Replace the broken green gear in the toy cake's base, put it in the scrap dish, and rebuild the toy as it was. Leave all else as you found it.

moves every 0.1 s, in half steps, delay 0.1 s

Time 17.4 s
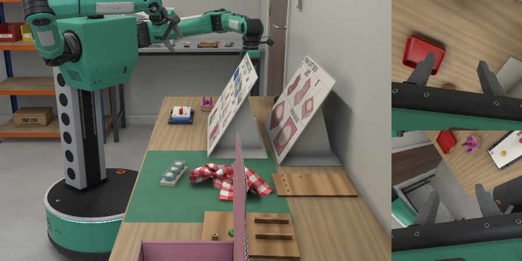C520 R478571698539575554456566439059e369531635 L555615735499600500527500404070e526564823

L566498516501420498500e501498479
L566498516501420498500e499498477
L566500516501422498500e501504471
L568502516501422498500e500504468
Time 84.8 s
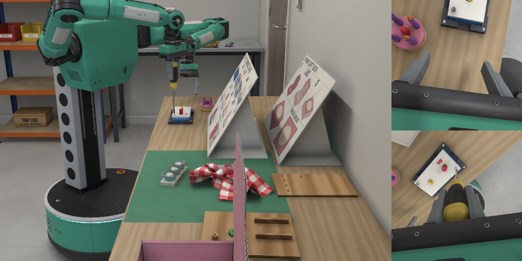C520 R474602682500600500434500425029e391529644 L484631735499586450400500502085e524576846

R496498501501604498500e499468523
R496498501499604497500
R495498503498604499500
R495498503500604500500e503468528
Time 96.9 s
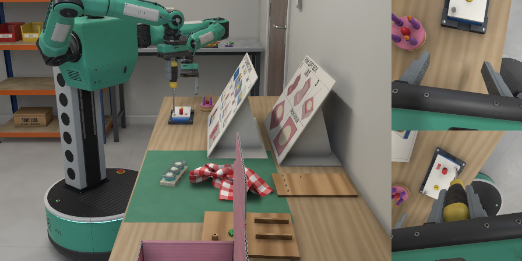C520 R474602682500600500410500456029e390523648 L484631735499586450400500502085e524576846

R495498503500604500500
R495496503498604499500
R496496501498604499500e504486514
R497498501499598497500
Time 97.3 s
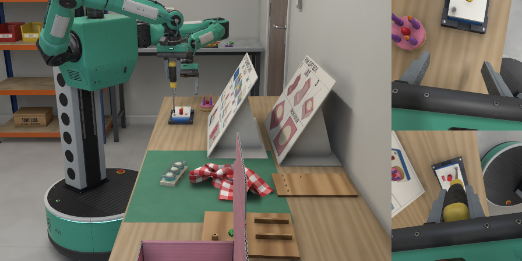C520 R474602682500600500402500522029e390518652 L484631735499586450400500502085e524576846

R497500501501562498500
R497498501500522500500
R498498499500504500500
hold
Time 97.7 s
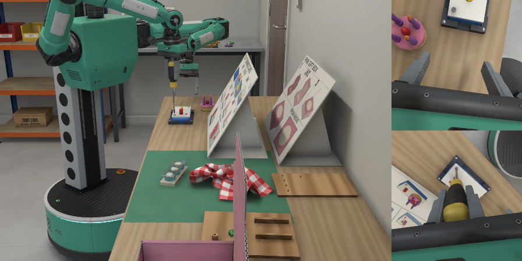C520 R474602682500600500423500564029e390515654 L484631735499586450400500502085e524576846

hold
R498506499
R497516501
hold
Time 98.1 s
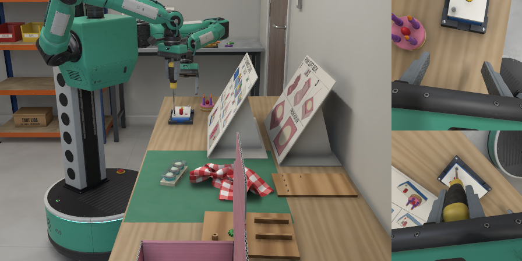C520 R474603682500600500423500564029e391516654 L484631735499586450400500502085e524576846

R498504499
hold
hold
R498504499500456500500e504518489
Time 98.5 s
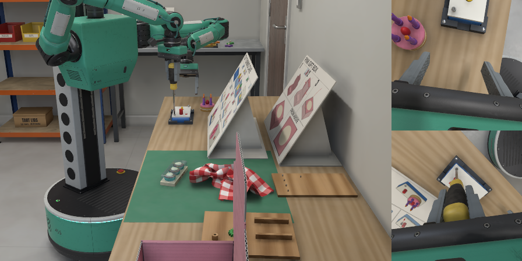C520 R474604682500600500423500564029e391516654 L484631735499586450400500502085e524576846

R498504499500412500500
R499504497502396501500e504540468
R499504497502394501500
R498504499502392501500e505540472
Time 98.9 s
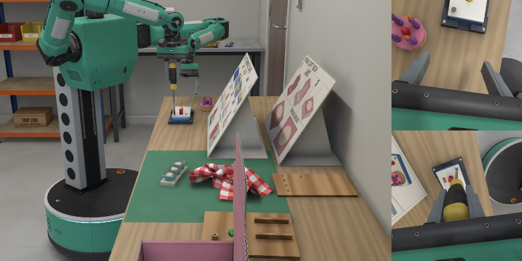C520 R474603682500600500400500510029e391521650 L484630735499586450400500502085e524576846

R498504499502392501500
R500504500502394501500e508538477
R500504500502394501500
R500504500500394500500e508536482
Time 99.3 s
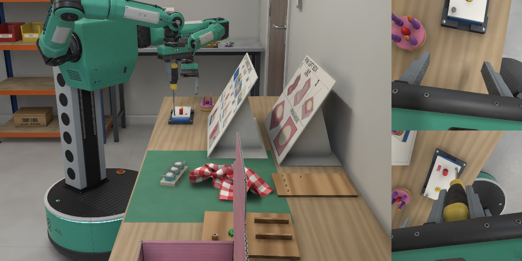C520 R475603682500600500423500437029e392528645 L484630735499586450400500502085e524576846

R497504501500392500500
R497504501500392500500e507534485
R498504499502392501500
R498504499502392501500e508532488
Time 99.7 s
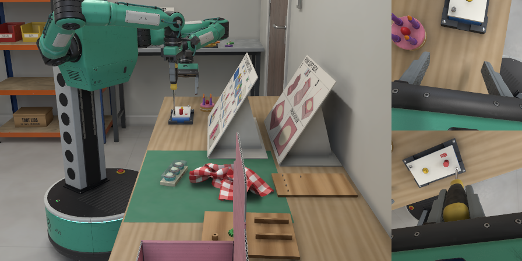C520 R475603682501600500490500400029e392535641 L484631735499586450400500502085e524576846

R497504501500394500500
R497504503500394500500e509530490
R497504501499392502500
R497504501500392500500e509528492
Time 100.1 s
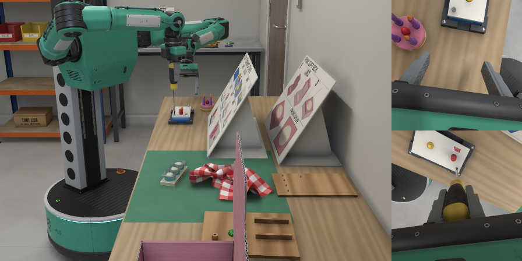C520 R475603683500600500563500423029e393541639 L484631735499586450400500502085e524576846

R497504501500394500500
R496504501500394500500e506524494
R496504499500394500500
R496504499500392500500e504524493
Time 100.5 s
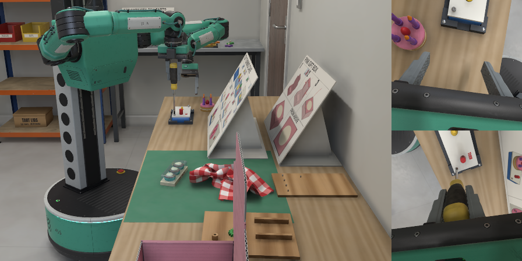C520 R475603683500600500599500490029e394546637 L484631735499586450400500502085e524576846

R496504499500392500500
R496504499500392500500e506522496
R496502499501400498500
R496494499501440498500
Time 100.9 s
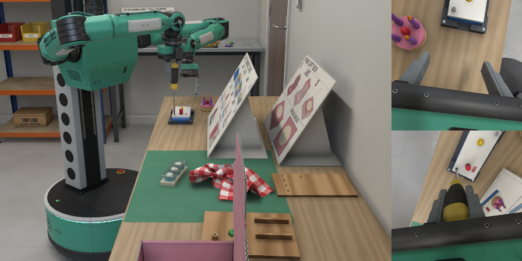C520 R474603683499600500572500569029e395551636 L484631735499586450400500502085e524576846

R498486499499490497500
R499484502498544499500e502482507
R499490502498584499500e501476509
R500498500500600500500e500482506
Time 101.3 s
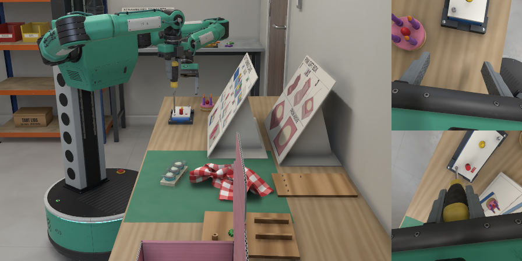C520 R474602683500600500587500550029e395548636 L484631735499586450400500502085e524576846

R498498499501604498500
R498498499500604500500e498482506
R498496499500604500500
R500498500498604499500e499478508
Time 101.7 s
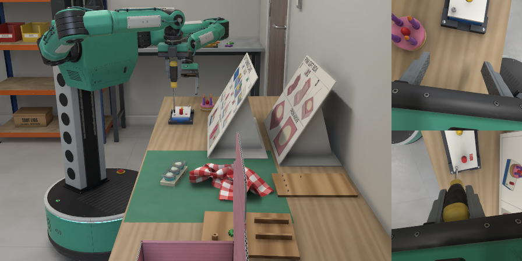C520 R475602683500600500599500485029e394545637 L484631735499586450400500502085e524576846

R499498497498606499500
R499498497500604500500e497476509
R499498497501604498500
R496496499500604500500e496474511
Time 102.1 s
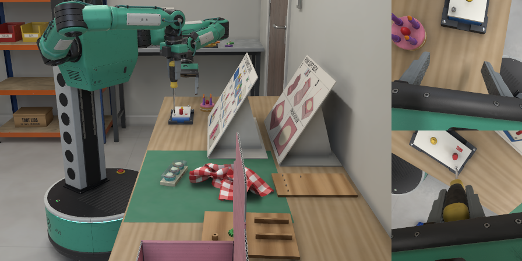C520 R475602682500600500560500420029e393540639 L484631735499586450400500502085e524576846

R496498499500606500500
R496498499500604500500
R496498499498604499500e498474514
R496498499498604499500
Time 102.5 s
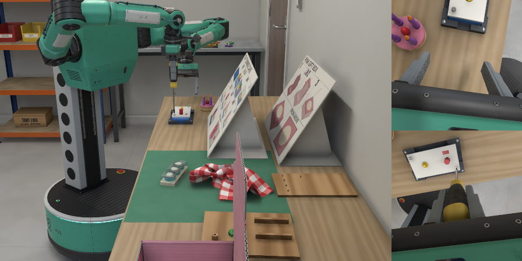C520 R475602682500600500486500401029e392535641 L484631735499586450400500502085e524576846

R496496501499604497500e497470516
R496498501501604498500
R496498499501604498500e499468521
R496498499500604500500
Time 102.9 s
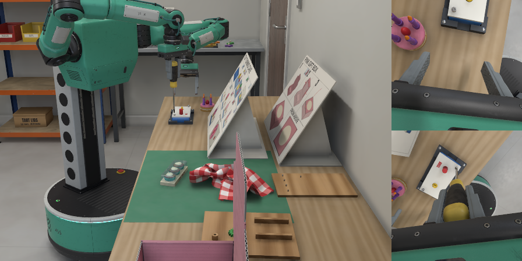C520 R474602682500600500420500440029e391529644 L484631735499586450400500502085e524576846

R496496501500604500500
R495498503500604500500e502468526
R495498503498604499500
R497498503498604499500e502464532
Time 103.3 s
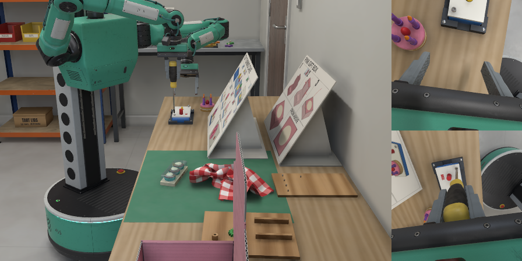C520 R474602682500600500401500513029e391521649 L484631735499586450400500502085e524576846

R497498501501596498500
R498498499501560498500
R496498499500524500500
hold
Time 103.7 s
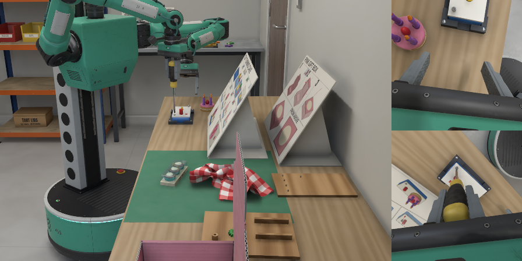C520 R474602682500600500423500564029e390515655 L484631735499586450400500502085e524576846

hold
R498508499
R498516499
R498512499
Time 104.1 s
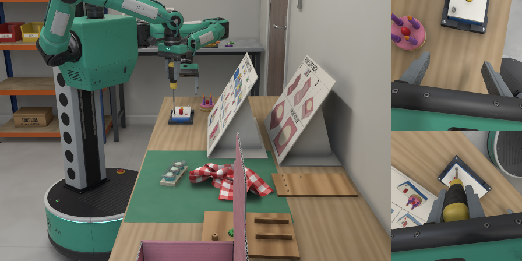C520 R474603682500600500423500564029e391515655 L484631735499586450400500502085e524576846

hold
hold
R498504499500456500500e504514489
R498504499500412500500
R498504499500394500500e502540467
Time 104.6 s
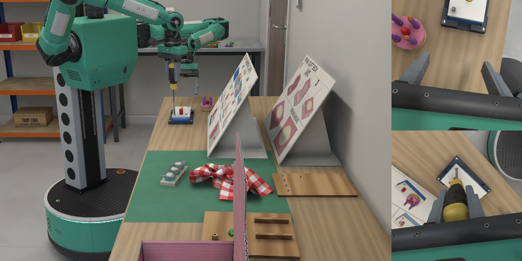C520 R474603682500600500412500547029e391518652 L484631735499586450400500502085e524576846

R499504497502394501500
R499504497502394501500e504540470
R499504497502394501500
R498504499500392500500e506538477
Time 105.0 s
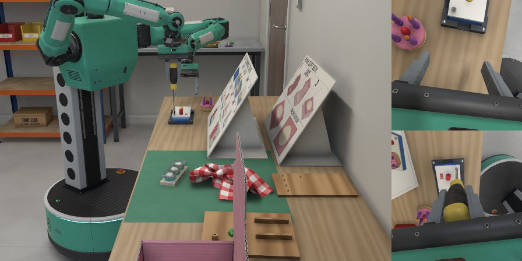C520 R474603682500600500402500480029e391524648 L484631735499586450400500502085e524576846

R498504499500394500500
R500504500500392500500e508536482
R500504500502392501500
R500504500500394500500e507534485
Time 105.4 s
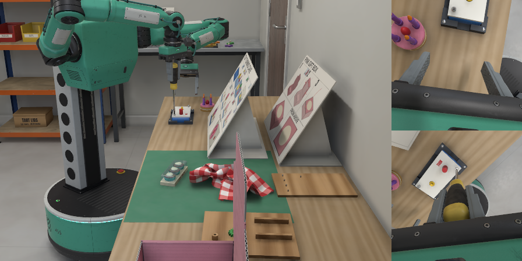C520 R475603682500600500445500417029e392531643 L484631735499586450400500502085e524576846

R498504499500394500500
R498504499500394500500e506530487
R498504499500394500500
R497504501500392500500e508528490
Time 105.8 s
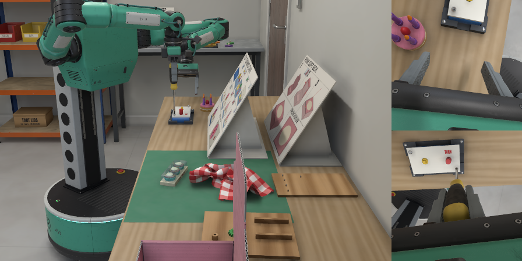C520 R475603682500600500519500402029e393537640 L484631735499586450400500502085e524576846

R497504501500392500500
R497504501500394500500e507528492
R497504501500394500500
R496504499500394500500e505526491
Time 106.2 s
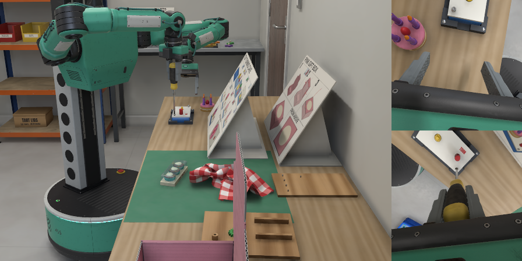C520 R475603683500600500583500445029e394543638 L484631735499586450400500502085e524576846

R496504499500392500500
R496504499500392500500e503524492
R496504499500392500500
R496504499501394498500e503524492
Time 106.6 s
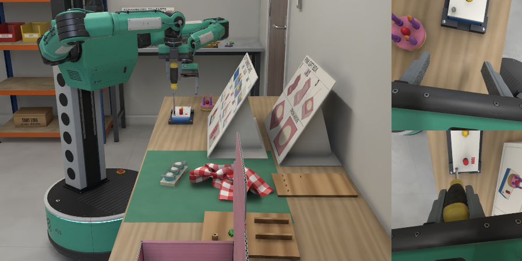C520 R475603683499600500598500520029e395547637 L484631735499586450400500502085e524576846

R496502499501402498500
R496494499501440498500
R498486499501490498500
R500486500499544497500e498482506
